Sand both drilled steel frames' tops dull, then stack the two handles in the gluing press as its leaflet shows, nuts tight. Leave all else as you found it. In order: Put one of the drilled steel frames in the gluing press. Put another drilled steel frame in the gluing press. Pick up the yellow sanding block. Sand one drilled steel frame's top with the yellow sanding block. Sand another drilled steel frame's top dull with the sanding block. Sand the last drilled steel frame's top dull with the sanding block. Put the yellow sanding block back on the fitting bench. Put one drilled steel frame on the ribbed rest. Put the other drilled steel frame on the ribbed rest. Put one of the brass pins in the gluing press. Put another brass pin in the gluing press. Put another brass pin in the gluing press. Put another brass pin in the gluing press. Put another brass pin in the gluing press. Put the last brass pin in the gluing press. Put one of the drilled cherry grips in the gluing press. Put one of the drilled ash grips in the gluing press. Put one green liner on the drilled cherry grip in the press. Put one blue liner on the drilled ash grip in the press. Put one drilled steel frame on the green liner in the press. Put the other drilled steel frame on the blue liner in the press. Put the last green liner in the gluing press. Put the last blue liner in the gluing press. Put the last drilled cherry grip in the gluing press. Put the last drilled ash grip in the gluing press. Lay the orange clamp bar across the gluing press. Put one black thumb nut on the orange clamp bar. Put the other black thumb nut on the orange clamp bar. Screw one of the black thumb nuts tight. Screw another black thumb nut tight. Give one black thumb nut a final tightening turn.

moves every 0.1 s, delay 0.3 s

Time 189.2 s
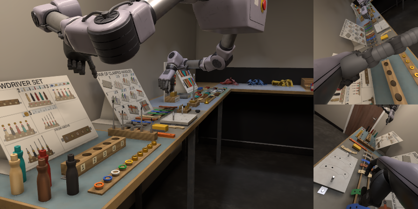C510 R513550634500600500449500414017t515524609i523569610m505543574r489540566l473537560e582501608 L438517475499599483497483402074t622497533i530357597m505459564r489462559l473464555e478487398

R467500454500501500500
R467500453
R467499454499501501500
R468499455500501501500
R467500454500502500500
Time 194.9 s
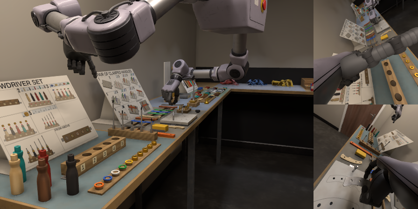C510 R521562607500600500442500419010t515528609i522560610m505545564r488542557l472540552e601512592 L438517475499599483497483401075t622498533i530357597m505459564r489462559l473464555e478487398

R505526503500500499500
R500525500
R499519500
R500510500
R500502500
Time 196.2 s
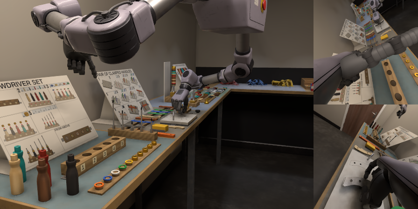C510 R532576614500600500441500419010t515528609i522560610m505545563r488542556l472540552e605511593 L438517475499599483497483402075t622498533i530357597m505459564r489462559l473464555e478487398

hold
R500502500501500501500
R500504499502500502500
R501506499502500502500
R501506499502499502500
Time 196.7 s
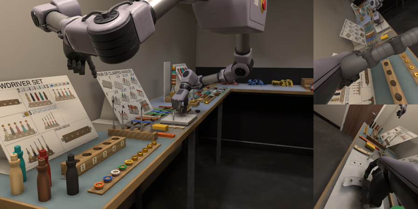C510 R532576614500600500441500419010t515528609i522560610m505545563r488542556l472540552e605510593 L438517475499599483497483402075t622498533i530357597m505459564r489462559l473464555e478487398

hold
hold
R500500500
hold
hold
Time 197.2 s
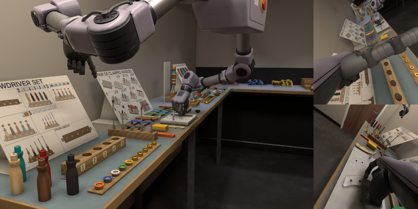C510 R532579614497600503442501419010t515528609i522560611m505545563r488542556l472540552e606511592 L438517475499599483497483402075t622498533i530357597m505459564r489462559l473464555e478487398

hold
Rt501509497i499492496
Rt500501500i500499500
Rt500499500i500501500
hold
Rt500498500i500502500
Rt500497500i500505500m500499504r500499503l500499503
Rt501495499i501508499m500500506r500499505l500499504
Rm500500506r500499505l500498505
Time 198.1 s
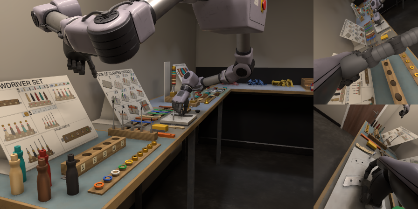C510 R532579614497600503442501419011t515527609i522561611m505545563r488542556l472540552e606511592 L438517475499599483497483402075t622498533i530357597m505459564r489462559l473464555e478487398

Rt501499499m500500506r500499505l500499504
Rm500499505r500499505l500499503
R500501500m500499504l500500502
R500503500
R500504500m500500501l500500501
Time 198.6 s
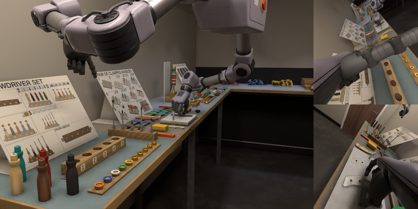C510 R532579614497600503442501419018t516523608i523569610m505544571r489541563l473538558e606511592 L438517475499599483497483402075t622498533i530357597m505459564r489462559l473464555e478487398

R500504500
R500504500
hold
hold
R500487500
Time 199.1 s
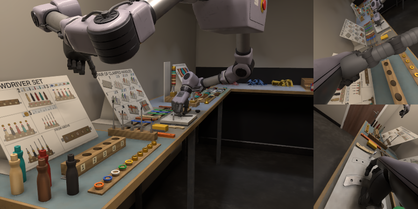C510 R532580614497600503442500419017t516524608i523569609m505543574r489540566l473538559e606511591 L438517475499599483497483402075t622498533i530357597m505459564r489462559l473464555e478487398

R499471499
R492458494
R482459486
R469473477499500500500
R460488470
R456497466499499499500
